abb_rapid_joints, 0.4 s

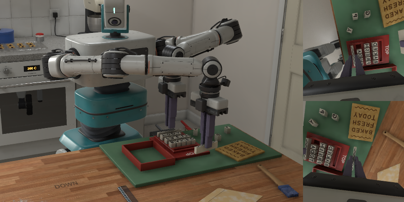R joints 102 -10 -101 46 -73 89 -36, 537 64 72, 1 0 -100, 100 1 1, 9. L joints 115 28 -102 121 -71 79 -12, 335 71 74, 0 0 -100, 98 -19 0, 12. Torso joints 365. Base. Camera 1554 -922 677, -76 57 -31, 59 81 2
T_ROB_R: MoveAbsJ [102.0,-9.8,-100.8,46.0,-72.9,89.0,-35.8], vmax, fine, tool0;
T_ROB_R: g_MoveTo 9.3;
T_ROB_L: MoveAbsJ [114.7,27.5,-102.5,120.5,-71.2,78.7,-12.3], vmax, fine, tool0;
T_ROB_L: g_MoveTo 12.3;
Set_torso [365.3];
Set_base [0.0,0.0,0.0];

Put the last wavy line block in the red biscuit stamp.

T_ROB_R: MoveAbsJ [105.4,-4.3,-99.6,59.2,-71.5,89.1,-23.7], vmax, fine, tool0;
T_ROB_R: g_MoveTo 8.6;
T_ROB_L: MoveAbsJ [114.3,39.6,-103.1,124.0,-72.8,82.1,-37.3], vmax, fine, tool0;
T_ROB_L: g_MoveTo 33.3;
Set_base [-0.1,0.0,0.0];
